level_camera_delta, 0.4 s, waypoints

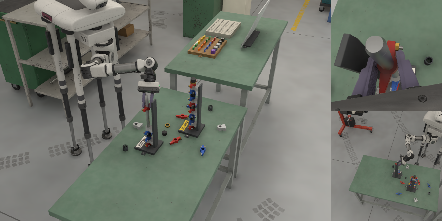R -116 1074 1565, -9 70 -71, -99 0 12, 29. Base. Camera 1354, -1 58 82, 100 2 0

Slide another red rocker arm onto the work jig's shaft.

R500595500500500500471 B500500500
